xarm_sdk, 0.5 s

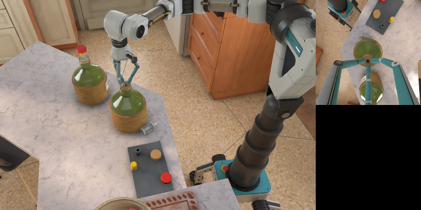R 627 -180 286, 0 0 -100, 99 17 0, 19, tips 0 -17 199, 13 8 199, -14 8 199. Base. Camera 549 687 1137, -5 -65 -76, -100 8 0
arm.set_servo_cartesian([626.8, -179.9, 286.1, -179.9, -0.3, 99.8])
arm.set_gripper_position(93)
arm.move_thumb(0.0, -16.9, 199.4)
arm.move_index(13.4, 7.5, 199.2)
arm.move_middle(-13.6, 7.7, 199.1)
base.move(0.0, 0.0, 0.0)

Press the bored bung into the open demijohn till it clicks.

arm.set_servo_cartesian([626.1, -182.2, 271.8, -180.3, 0.3, 99.8])
arm.set_gripper_position(105)
arm.move_thumb(0.0, -17.4, 199.6)
arm.move_index(15.0, 8.2, 199.6)
arm.move_middle(-15.1, 8.4, 199.4)
